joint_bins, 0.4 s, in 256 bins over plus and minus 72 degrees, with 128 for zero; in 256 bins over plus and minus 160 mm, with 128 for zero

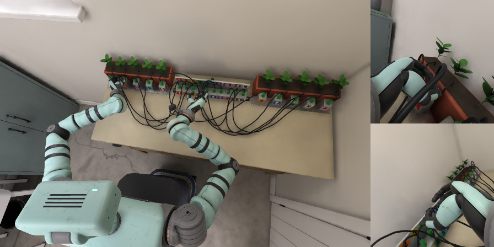R joints 49 34 -32 122 119 123 -91, 580 -177 202, 90 27 -33, 31 -95 8, 11, tips 14 23 90, 14 56 91, 5 36 62. L joints 63 53 -61 98 152 96 -39, 666 250 89, 90 -23 -38, -22 -97 5, 0, tips 16 -30 89, 17 -44 91, 6 -38 53. Torso joints 217. Base. Camera 229 -266 940, 25 15 -96, 17 -98 -10

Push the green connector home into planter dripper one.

128 128 128 128 128 128 128 35 128 128 128 128 128 128 128 128 128 128 128 128 128 128 128 128 0 128 130 130 127 125 130 128 128 129 128 128 128 128
